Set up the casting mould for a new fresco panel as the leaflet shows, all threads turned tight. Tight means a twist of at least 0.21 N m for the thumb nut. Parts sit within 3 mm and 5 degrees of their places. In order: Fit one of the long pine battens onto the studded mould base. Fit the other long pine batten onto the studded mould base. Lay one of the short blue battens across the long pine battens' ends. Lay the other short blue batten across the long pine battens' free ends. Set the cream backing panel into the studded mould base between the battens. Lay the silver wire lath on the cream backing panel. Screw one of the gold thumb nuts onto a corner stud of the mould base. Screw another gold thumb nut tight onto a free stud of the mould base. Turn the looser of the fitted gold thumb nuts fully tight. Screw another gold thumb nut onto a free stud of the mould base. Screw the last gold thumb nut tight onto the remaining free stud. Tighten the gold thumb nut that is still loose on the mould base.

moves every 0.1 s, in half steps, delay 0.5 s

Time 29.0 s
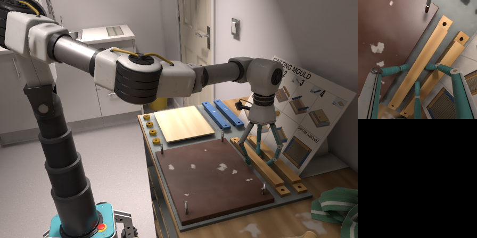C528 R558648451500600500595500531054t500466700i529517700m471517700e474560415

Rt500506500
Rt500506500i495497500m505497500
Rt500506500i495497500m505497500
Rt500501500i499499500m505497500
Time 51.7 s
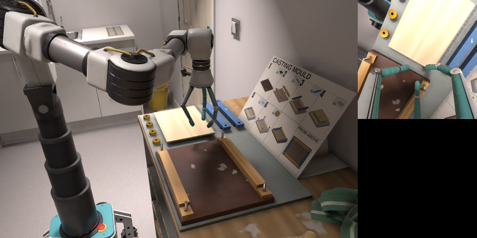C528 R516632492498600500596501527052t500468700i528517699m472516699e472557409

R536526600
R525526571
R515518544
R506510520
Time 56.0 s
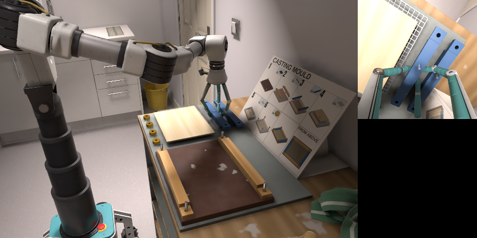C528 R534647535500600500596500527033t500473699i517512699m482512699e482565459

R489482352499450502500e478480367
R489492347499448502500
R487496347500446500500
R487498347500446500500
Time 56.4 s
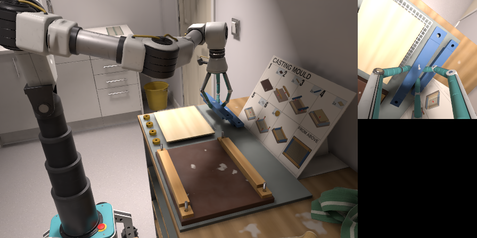C528 R533633528501600500593499536033t500473699i517512699m482511699e483558450

R487496347500446500500
R489496347497446501500
R489496347497446501500e439476397
R489498347497446501500e435472402
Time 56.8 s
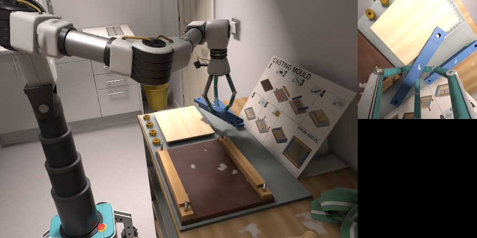C528 R532628503500600500580500560033t500473699i517512699m482511699e480555427

R489498346499446502500e431472407
R487496347499446502500e429474415
R489496346500446500500e429478424
R489496347498446499500e429476430
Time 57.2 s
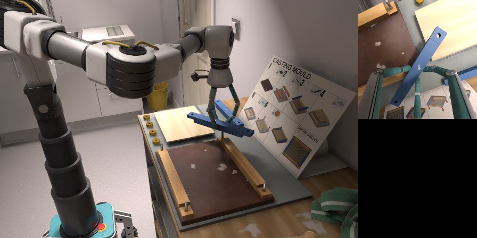C528 R530628477500600501557499582033t500473699i517512699m482511699e471553406

R489498347498446499500
R489500352498446499500
R490506363500452500500
R491510381500458500500
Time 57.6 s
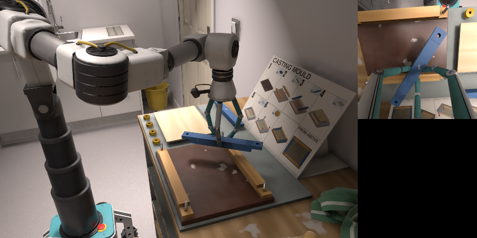C528 R528628450500600500528500596033t500473699i517512699m482511699e459548389

R493514411498468499500
R494512442498478499500
R495506472498488499500
hold
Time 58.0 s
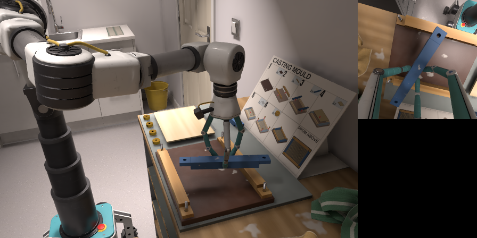C528 R526629423500600500496500600033t500473699i517512699m482511699e447544378

hold
hold
hold
hold
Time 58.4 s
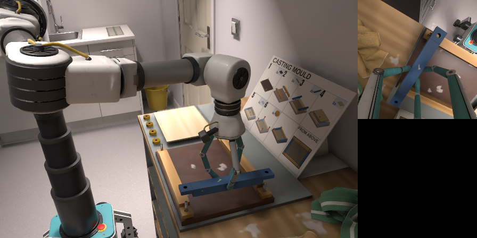C528 R525631406500600500475500597033t500473699i517512699m482511699e440542373

hold
R497496503
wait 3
R497500503
R497502503502498501500
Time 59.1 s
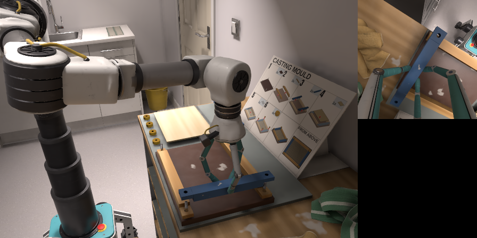C528 R525632404500600500473500596033t500473699i517512699m482511699e440542373

R495506502
R495508502503498499500
R495510502503498499500
R497512503
R497512501
R497514501
R497518501
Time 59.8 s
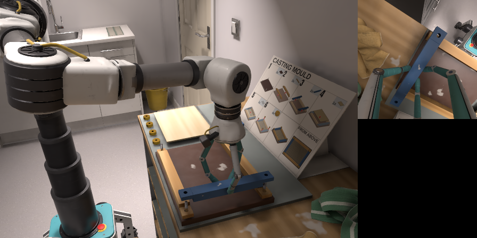C528 R525632405499600500472500596033t500473699i517512699m482511699e440542373

R497522503
R497528503
R497530501
R497526501
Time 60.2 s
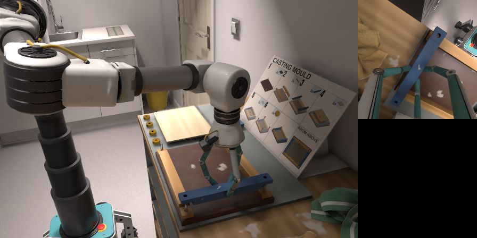C528 R525635405500600502472498596033t500473699i517512699m482511699e440543373

R497520501
R497512503
hold
hold
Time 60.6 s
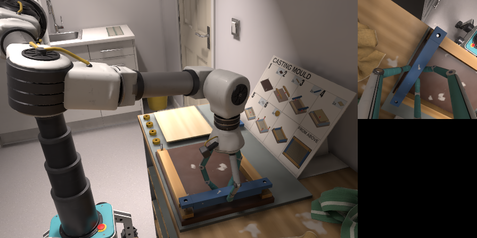C528 R525639405500600502471498596033t500473699i517512699m482511699e440544373

hold
hold
R497492503499500497500
R497482503498500495500
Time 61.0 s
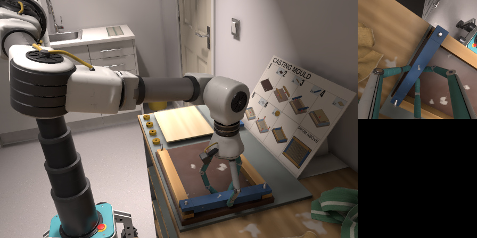C528 R525643405500600501472499596033t500473699i517511699m482511699e441545374

R495480502495500491500
R495484502492500488500
R495492502
R497500503
R499504502
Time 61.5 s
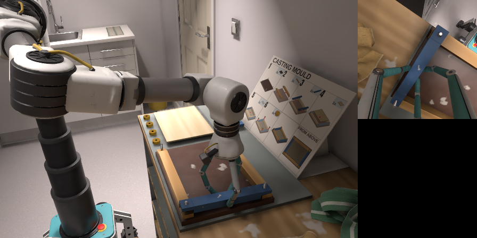C528 R525643405500600501472499596033t500473699i517511699m482511699e441545374

R497508503
R497510503
R497512503
R497512501
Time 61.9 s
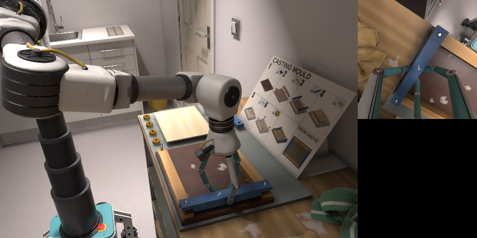C528 R525641404506600498472504596033t500473699i517511699m482511699e438544372

R497510501
hold
hold
hold
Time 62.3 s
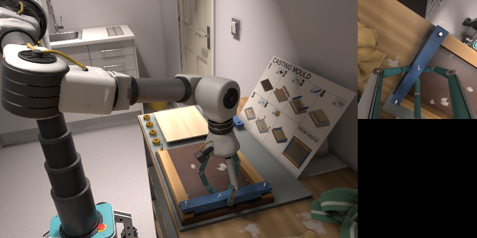C528 R525643404506600498472504596033t500473699i517511699m482511699e438544372

R498500499t500504499i500497499m500497499
R499500497t500499500i500500501m500500501
Ri501500500m499500500
Rt500499500i502500500m498500500
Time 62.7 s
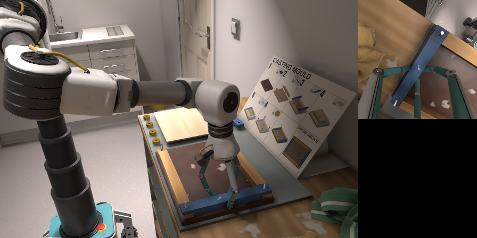C528 R525645404506600498472504596033t500473699i517511699m482511699e438545373

R498498499t500498500i503500500m498500500
Rt500497500i503501500m497501500
Rt500492500i513505500m489505500
Rt500492500i517507500m485507500
Rt500495500i517507500m490505500
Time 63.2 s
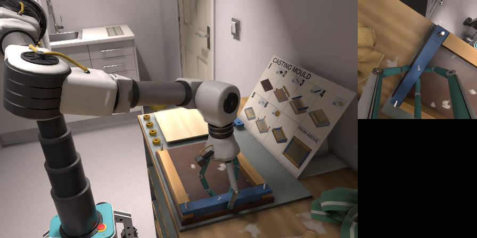C528 R525645404506600498472504596035t500471699i517513699m481512699e439545373

R497492503t500504500i508502501m501499500
R497482505500502500500i503500501m505497500
R500464515500504500500i499499501
R504440535500512500500i494498500
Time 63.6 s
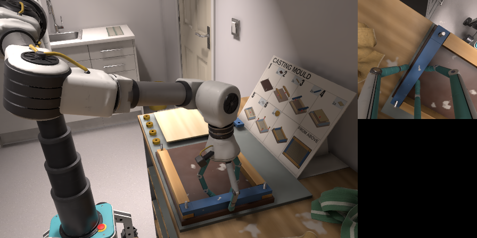C528 R525645404506600498472504596051t500465699i525516699m473516699e438545373

R508430565503522499500i494497500e523492513
R512434598503532499500i495498500e539498525
R518452625502540501500e557508539
R520472643504546502500e573522556
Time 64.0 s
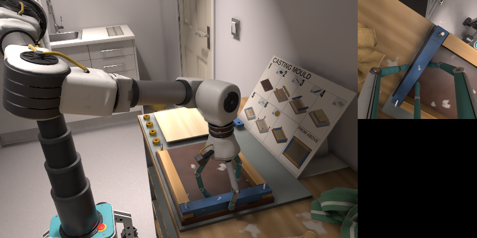C528 R525644404506600498472504596058t500467699i535519699m471517699e438545372

R523488651504550502500e578524564
R521494655504552502500
R521496655504552502500
R521496655504552502500
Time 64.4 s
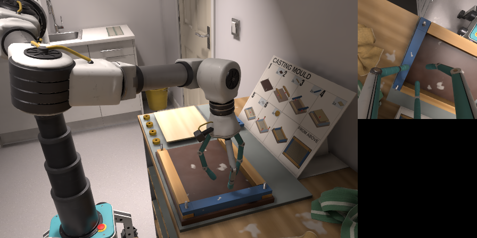C528 R527633415506600498485503599053t500467699i529516700m472516699e441544374

R521498655504552502500
R521498655502552501500
R521498655502552501500
R521496655503552499500e562518614
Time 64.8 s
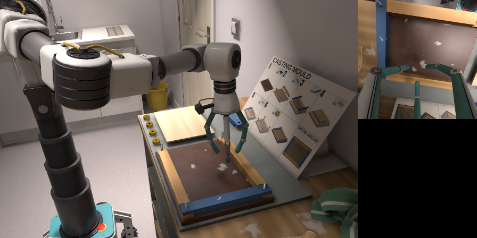C528 R531631441505600498515501599053t500467699i528516700m472516699e454547384

R521496655502552501500e555514620
R521496655502552501500e548510625
R521496655504552502500e544512635
R522498653502552501500e533510638
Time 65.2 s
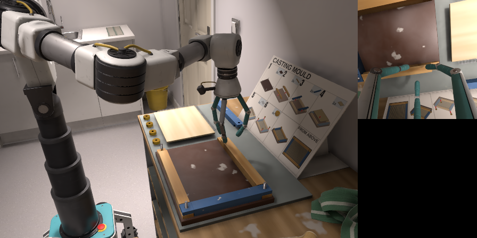C528 R536631467503600498544500590053t500467699i528516700m472516699e468552401

R520498652502552501500e525508643
R521500651503552499500e519506652
R520506643503548499500e508504651
R517518627501542498500e498504644
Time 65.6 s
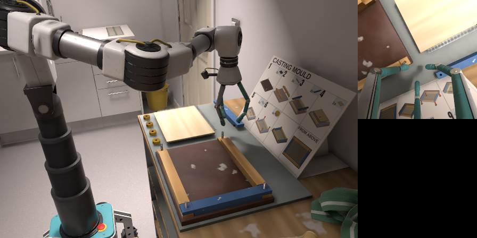C528 R540631494501600499569500572053t500467699i528516700m472516699e478555422

R514524603500534500500
R508526574500524500500
R503520546501516498500
hold
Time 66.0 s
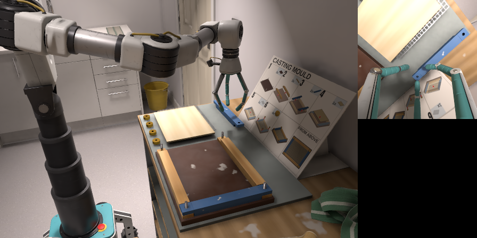C528 R544632520500600500588500547053t500467699i528516700m472516699e484556447

R499502506
hold
hold
hold
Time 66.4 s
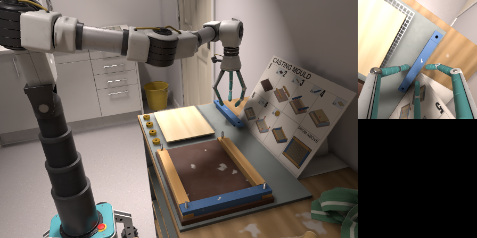C528 R547636537499600499596501529053t500467699i528516700m472516699e483557470

R496506500
R496518500
R496538500
R497548501
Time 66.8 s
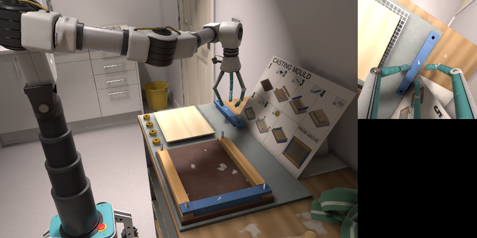C528 R548637539500600500596500527053t500467699i528516700m472516699e482557473

R497548501
R497538501
R497522501
R496512500
hold
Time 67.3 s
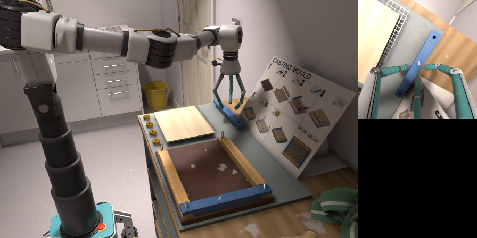C528 R547641539500600500596500527053t500467699i528516700m472516699e482559474

hold
hold
Rt500502500i498499500m502499500
Rt500505500i496497500m504498500
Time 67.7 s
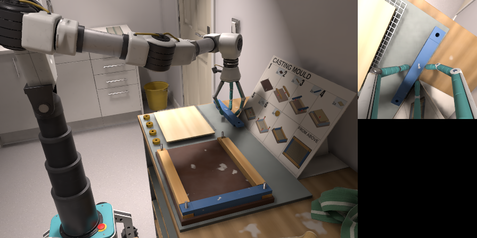C528 R548648539500600500596500527053t500467699i528516700m472516699e480562476

Ri496497500
Rt500505500i496498500m504498500
Rt500505500i496498500m504498500
Rt500499500i496498500
Rt500499500i496497500m499500500
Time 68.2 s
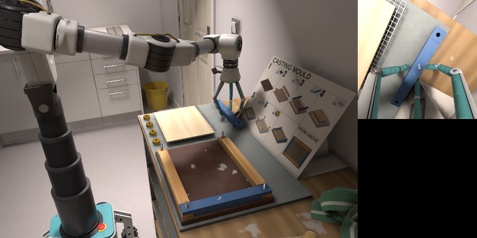C528 R547648539500600500596500527050t500468699i527516700m473516699e480563476

Rt500502500i499499500m501499500
Rt500509498i496497498m506496498
Rt500510498i494495498m509494498
Rt500509498i493494498
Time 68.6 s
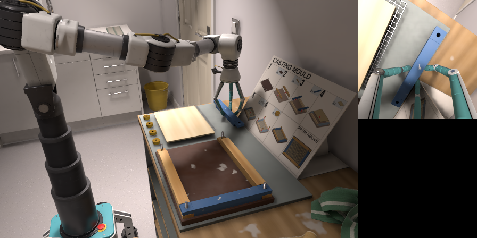C528 R547648539500600500596500527040t500473700i523514700m477514699e480563476

Rm504494499
Rt500508498i496493498m502494499
Ri498493498m501494499
hold
hold
